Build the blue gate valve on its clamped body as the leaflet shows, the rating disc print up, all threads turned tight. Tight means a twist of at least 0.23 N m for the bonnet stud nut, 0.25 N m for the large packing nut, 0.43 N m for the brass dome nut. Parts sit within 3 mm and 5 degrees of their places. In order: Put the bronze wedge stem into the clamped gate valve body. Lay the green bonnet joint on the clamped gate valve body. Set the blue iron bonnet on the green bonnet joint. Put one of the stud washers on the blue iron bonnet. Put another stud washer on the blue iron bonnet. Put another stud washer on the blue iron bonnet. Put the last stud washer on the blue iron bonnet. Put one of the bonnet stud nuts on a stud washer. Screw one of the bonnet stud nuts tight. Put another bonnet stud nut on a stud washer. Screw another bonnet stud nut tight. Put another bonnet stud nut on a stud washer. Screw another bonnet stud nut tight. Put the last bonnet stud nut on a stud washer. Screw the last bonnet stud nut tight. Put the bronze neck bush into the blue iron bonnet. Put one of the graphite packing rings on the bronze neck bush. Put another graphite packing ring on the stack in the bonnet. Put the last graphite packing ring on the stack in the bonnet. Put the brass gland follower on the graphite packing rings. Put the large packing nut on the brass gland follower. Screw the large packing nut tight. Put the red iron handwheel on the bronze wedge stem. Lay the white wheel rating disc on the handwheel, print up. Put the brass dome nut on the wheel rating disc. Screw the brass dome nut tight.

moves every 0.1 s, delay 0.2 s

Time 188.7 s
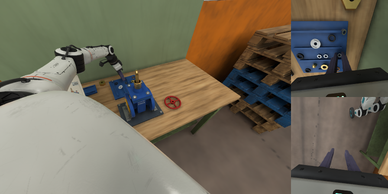C549 R665551199500600500455500589046e601490159 L451631420519597514443500582016e428545339 E540549

L507468489500495500500
L512464481499491500500e470477488
L518464473499487499500
L522465468499485500500
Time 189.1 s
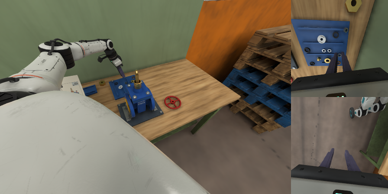C549 R665551199500600500455500589046e602490159 L453619417518597515439499579016e421540337 E540549

L523466465499484500500
L524467464499483499500
L524467464499483499500
L525467464499483500500
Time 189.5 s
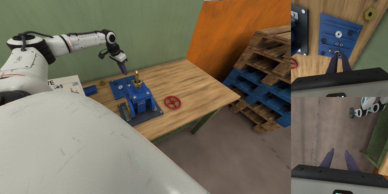C549 R665551199500600500455500589046e602490159 L462606406515597519424499565016e409533331 E540549

L525467464499483500500
L524467464498483500500
L524467464498484500500
L525466464499484500500e513489508
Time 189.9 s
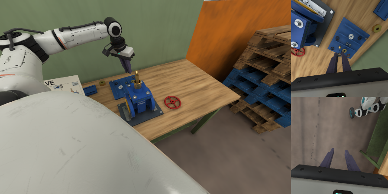C549 R665551199500600500455500589046e601490159 L473590388510597523409500540016e406531329 E540549

L525466464499483500500e517486510
L525467463499483500500e523485512
L524469463499483500500e525485512
L523477465499484500500e526485511
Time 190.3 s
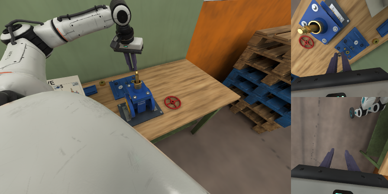C549 R665551199500600500455500589046e602490159 L484575373504597524401500516016e410527332 E540549

L521489467499485500500
L514505479499490500500
L506516492
L501515499
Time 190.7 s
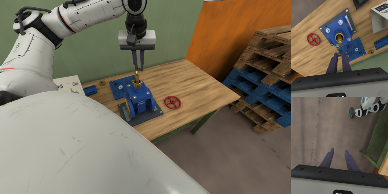C549 R665551199500600500455500589046e601490159 L493567359498597525400500493016e421521337 E540549

hold
hold
L500500500
hold
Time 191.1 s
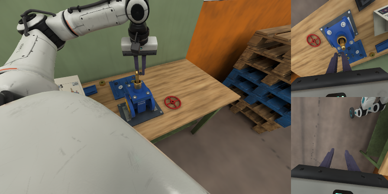C549 R665551199500600500455500589046e602490158 L494572358498597524400500492016e422522337 E540549

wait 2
L500505500
L500512500
L500518501
L500520500
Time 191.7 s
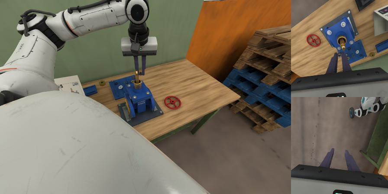C549 R665551199500600500455500589046e601490159 L494573358498597524400500492016e421522337 E540549

L500518500
L500514500500500500500
L499509500
L500505500
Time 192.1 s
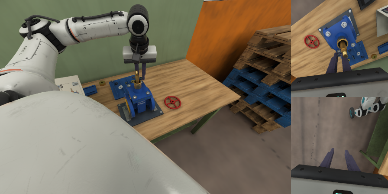C549 R665551199500600500455500589046e602490158 L494581358498597524400500492016e421525337 E540549

L500503500
L500502500
L500501500
hold
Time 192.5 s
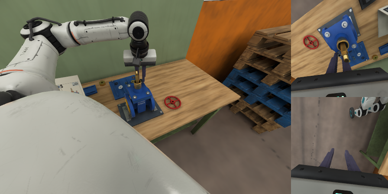C549 R665551199500600500455500589046e602490159 L494583358498597524400500492016e420526337 E540549

hold
L500500500500508501500
L500500500500515501500
L500500500500518500500
L500500500500518500500
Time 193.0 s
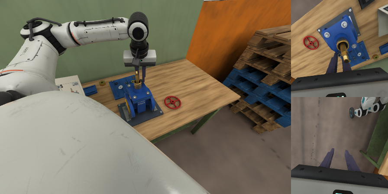C549 R665551199500600500455500589046e601490159 L494584358499597524400500497016e420526337 E540549

L500500500500518501500
L500500500500517500510
L500500500500511500500
hold
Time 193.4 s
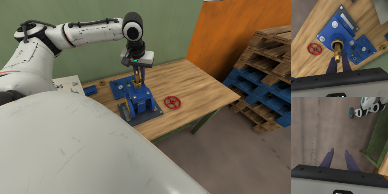C549 R665551199500600500455500589046e602490159 L494584358505597523403500524016e416527335 E540549

hold
hold
hold
L500500500499500500500
